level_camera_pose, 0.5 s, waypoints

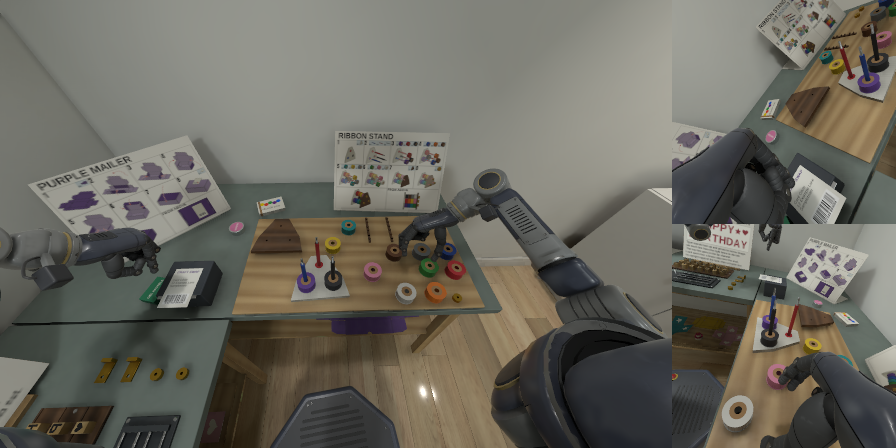R 230 508 359, -12 91 -39, -96 -1 28, 63, tips 15 8 125, 24 85 126, 6 85 126, -10 40 66, -21 39 59. L -406 429 262, 0 100 0, -44 1 -90, 0, tips 21 -44 80, 18 -48 124, 6 -44 75, -10 -40 66, -23 -38 59. Base. Camera 640, 0 73 68, 100 0 0
R557627340488591461404499528063t500500500i500500500m500500500r500500500l500500500 L399607316500600500456501410000t500500500i500500500m500500500r500500500l500500500 B500500500

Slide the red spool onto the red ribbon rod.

R595640343473591469425500566063t500499500m500501500
